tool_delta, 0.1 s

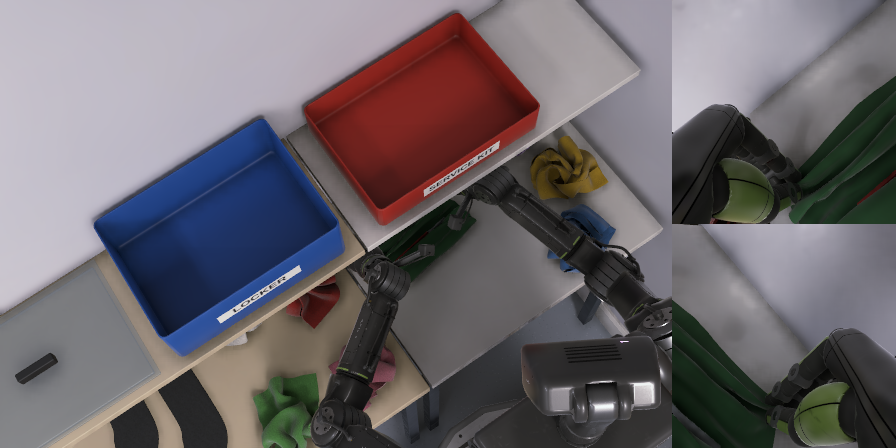R 31 1911 830, -11 99 9, -80 -14 58, 0, tips 15 39 125, 22 51 126, 4 49 125, -13 47 122, -27 49 109. L -121 1912 686, -8 99 10, 52 13 -85, 0, tips 14 -39 125, 20 -52 126, 4 -49 126, -13 -47 122, -28 -49 109. Base. Camera 1932, -9 92 37, 100 10 0

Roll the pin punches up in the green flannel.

R499504501501500500500t504532485i497481492m501493496r500500500l500501500 L498495501499500500500t505469486i499518492m501510495r500499500l500499500 B500500500
